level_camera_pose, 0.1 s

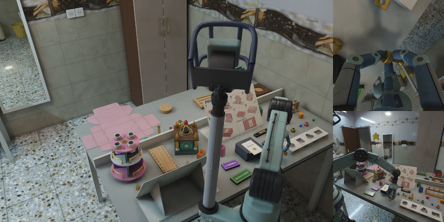R 636 1200 1321, 15 94 -31, 42 -34 -84, 16, tips 0 -16 146, 14 8 146, -13 8 146. Base. Camera 1271, -2 56 83, 100 4 0
R659800580515594469542466416016t500500500i500500500m500500500 B500500500

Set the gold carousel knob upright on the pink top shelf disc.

R657786580517594471551467420001t500515492i480488487m519489488
